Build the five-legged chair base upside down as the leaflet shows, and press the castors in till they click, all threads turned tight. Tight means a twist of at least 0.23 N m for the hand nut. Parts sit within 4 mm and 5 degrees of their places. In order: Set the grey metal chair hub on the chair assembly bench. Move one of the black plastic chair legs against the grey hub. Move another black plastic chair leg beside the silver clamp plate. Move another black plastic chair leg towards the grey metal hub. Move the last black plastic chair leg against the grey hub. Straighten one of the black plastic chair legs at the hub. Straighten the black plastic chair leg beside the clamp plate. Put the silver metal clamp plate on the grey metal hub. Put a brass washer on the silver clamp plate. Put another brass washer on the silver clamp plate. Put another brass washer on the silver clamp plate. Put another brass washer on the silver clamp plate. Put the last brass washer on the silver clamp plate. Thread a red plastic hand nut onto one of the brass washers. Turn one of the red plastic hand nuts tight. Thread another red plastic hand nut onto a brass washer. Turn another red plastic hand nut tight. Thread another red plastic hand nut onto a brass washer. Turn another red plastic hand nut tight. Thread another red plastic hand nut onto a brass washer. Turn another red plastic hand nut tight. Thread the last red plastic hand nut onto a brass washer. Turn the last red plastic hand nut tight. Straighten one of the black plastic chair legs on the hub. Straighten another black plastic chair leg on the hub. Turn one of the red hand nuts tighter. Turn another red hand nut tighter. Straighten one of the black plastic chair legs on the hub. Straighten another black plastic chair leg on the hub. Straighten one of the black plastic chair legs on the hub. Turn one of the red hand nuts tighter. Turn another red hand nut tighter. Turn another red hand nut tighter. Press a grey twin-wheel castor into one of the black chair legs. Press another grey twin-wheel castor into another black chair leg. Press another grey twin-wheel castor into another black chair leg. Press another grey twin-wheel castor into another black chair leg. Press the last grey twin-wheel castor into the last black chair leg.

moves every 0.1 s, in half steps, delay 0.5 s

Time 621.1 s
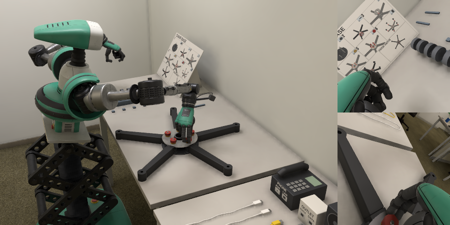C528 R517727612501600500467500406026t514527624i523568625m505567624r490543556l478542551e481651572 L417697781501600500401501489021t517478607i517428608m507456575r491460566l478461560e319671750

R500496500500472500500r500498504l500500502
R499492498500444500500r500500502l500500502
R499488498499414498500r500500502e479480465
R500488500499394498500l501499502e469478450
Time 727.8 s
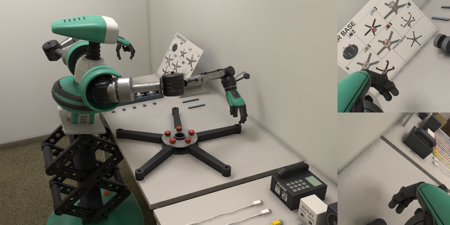C528 R578722647500600500534500406052t515513624i524580626m506580625r490540566l478539560e501664620 L430695799500600499401500488052t515487624i524419626m506420625r490460566l479461560e333670766

B480500500
hold
hold
hold
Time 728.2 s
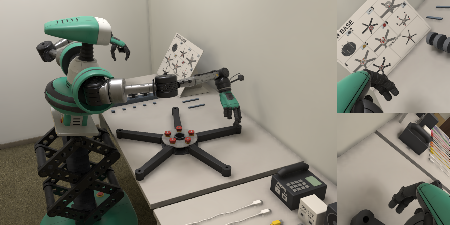C528 R571723644499600500534500406052t515513624i524580626m506580625r490540566l478539560e493664617 L422696796499600499401499488052t515487624i524419626m506420625r490460566l479461560e325670763

hold
hold
hold
hold
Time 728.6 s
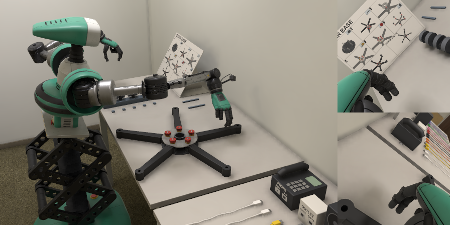C528 R561722640500600500534500406052t515513624i524580626m506580625r490540566l478539560e484664613 L413696792500600499401500488052t515487624i524419626m506420625r490460566l479461560e315670759

hold
hold
hold
R490476508500494500500
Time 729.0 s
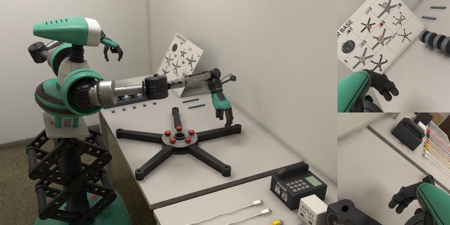C528 R561721640500600500534500406052t515513624i524580626m506580625r490540566l478539560e484664613 L412695792500600500401500488052t515487624i524419626m506420625r490460566l479461560e316670759

R480458520500488500500
R461458540500474500500
R442472557500462500500
R430484570500456500500e496478467
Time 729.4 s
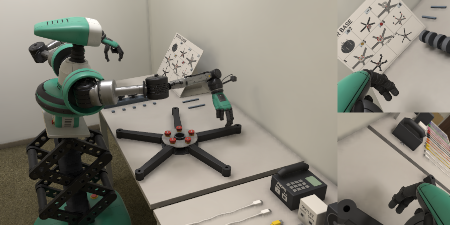C528 R561722640500600500534500406052t515513624i524580626m506580625r490540566l478539560e484664613 L413696792500600499401499488052t515487624i524419626m506420625r490460566l479461560e316670759

R427494574500454500500e495478476
R425500574500452500500
R425498574500452500500
R426498576503452501500
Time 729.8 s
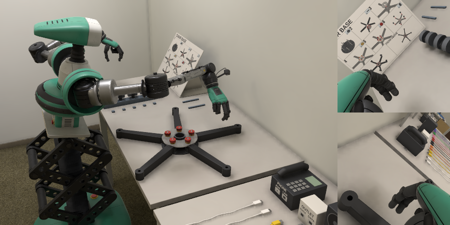C528 R555715646500600500547500412052t515513624i524580626m506580625r490540566l478539560e484660609 L413695792500600499401499488052t515487624i524419626m506420625r490460566l479461560e316670759

R425498574503454501500
R425498574501454502500e499492509
R425498574500452500500e499486520
R425500574500452500500
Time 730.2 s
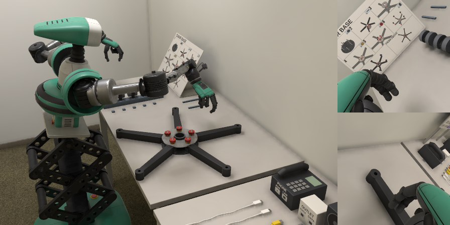C528 R540714662501600499574499432052t515513624i524580626m506580625r490540566l478539560e484656603 L413696792500600499401499488052t515487624i524419626m506420625r490460566l479461560e316670759

R427502574500452500500
R433512567501456502500
R440524558501462502500
R458532541503474501500e501510519
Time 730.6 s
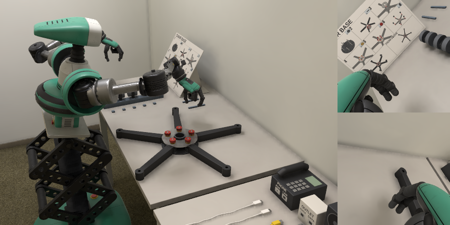C528 R527714676500600500590500457052t515513624i524580626m506580625r490540566l478539560e483655604 L413695792500600499401499488052t515487624i524419626m506420625r490460566l479461560e316670759

R477534523502486499500e500508513
R490524508
R496510501500498500500
hold
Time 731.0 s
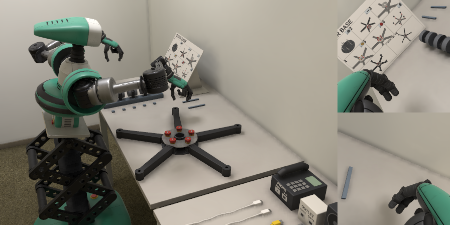C528 R510716693500600499600500493052t515513624i524580626m506580625r490540566l478539560e483655609 L413695792500600499401500488052t515487624i524419626m506420625r490460566l479461560e316670759

hold
R497518499
R495540498501500502500
R495550498
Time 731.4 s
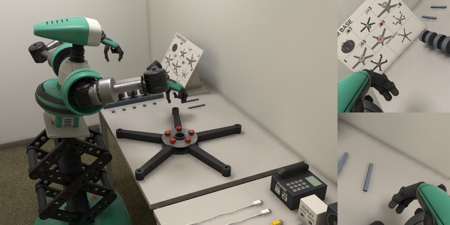C528 R506722697500600500600500503052t515513624i524580626m506580625r490540566l478539560e484657613 L413696792500600499401500488052t515487624i524419626m506420625r490460566l479461560e316670759

R497548499
R498544501
R500538500e500512506
R499522498
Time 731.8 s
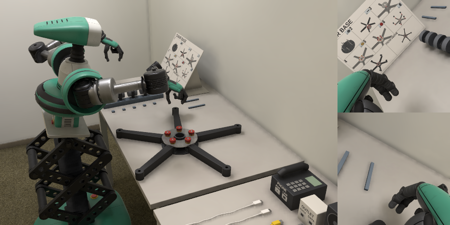C528 R506723697500600500600500503052t515513624i524580626m506580625r490540566l478539560e484658613 L413695792500600499401500488052t515487624i524419626m506420625r490460566l479461560e316670759

R500506500
hold
hold
Rt500503500i500497499m500498500
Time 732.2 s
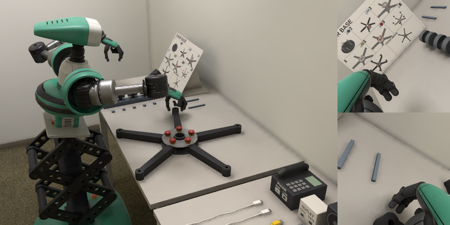C528 R505735697499600500600501504052t515513624i524580626m506580625r490540566l478539560e484663614 L413695792500600499401500488052t515487624i524419626m506420625r490460566l479461560e316670759

Rt500509500i500491499m500492500
Rt500512500i500488500m500489500
Rt500511500i500489500m500489500
Rt500500499i499500500m501500500
Rt500503499i499501500m500501500r500500499l501500499
Rt501508498i499498499m500499499r500500497l501500497
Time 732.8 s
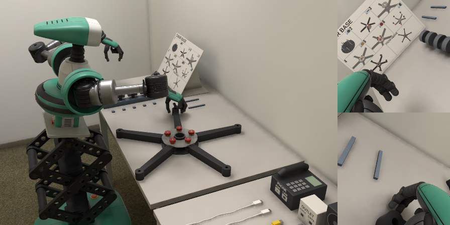C528 R505737697500600500600500503051t515514624i524579625m506580625r490540566l478539560e484663614 L413695792500600499401500488052t515487624i524419626m506420625r490460566l479461560e316670759

Rt501511498i500496499m500496499
Rr500500497l501500497
Rt501512498i500494499m500495499r500500497
Rl501501498
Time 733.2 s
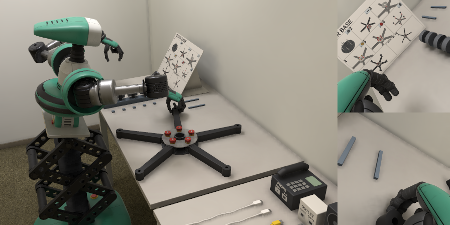C528 R505736697500600500600500503032t515523625i524569625m506569625r490540566l478539560e484663614 L413695792500600499401500488052t515487624i524419626m506420625r490460566l479461560e316670759

Ri499494499r500500497l500500498
Rl500500498
Rr500501497l500500498
Rl500501498
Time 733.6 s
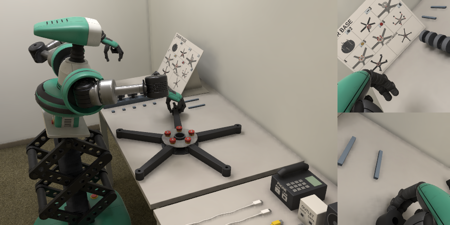C528 R505737697500600500600500503030t515524624i524569625m506569625r490540563l479539557e484663614 L413695792500600499401500488052t515487624i524419626m506420625r490460566l479461560e316670759

hold
Rr500501498l500501499
hold
hold
